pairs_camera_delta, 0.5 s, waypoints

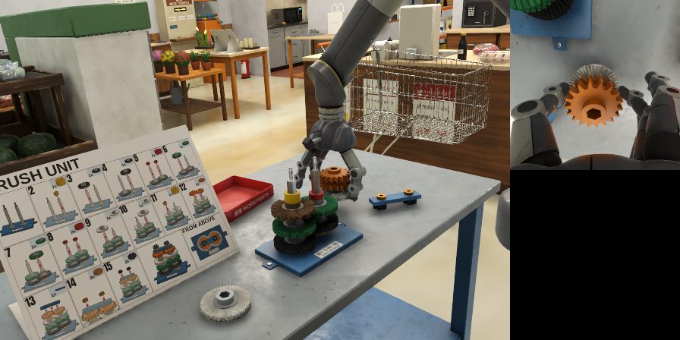R 197 41 1118, 9 93 35, -66 -20 72, 84, tips 0 -57 176, 30 95 176, 0 51 178, -30 95 176. Base. Camera 1306, -9 -93 -35

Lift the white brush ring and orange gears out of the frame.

position x=+3 y=+31 z=+14 rotation rx=+0.5 ry=-0.2 rz=+0.4 grip=-15 thumb thumb_x=+0 thumb_y=+10 thumb_z=-1 index index_x=+0 index_y=-1 index_z=-1 middle middle_x=+0 middle_y=-17 middle_z=-2 ring ring_x=+0 ring_y=+0 ring_z=+0 | base forward=+0 left=+0 turn_left=+0.0
